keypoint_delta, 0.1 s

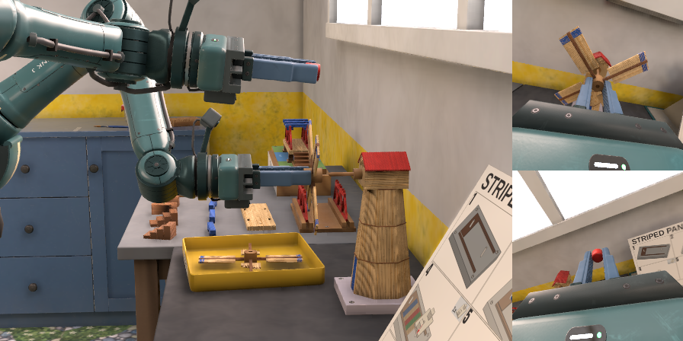R 56 61 911, 99 11 4, 2 11 -99, 19. L 65 228 1130, 100 1 3, 3 0 -100, 20. Camera 420, 0 19 98, 100 1 0

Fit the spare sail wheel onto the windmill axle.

R500500500501502481500498519 L505499500499500520501500480
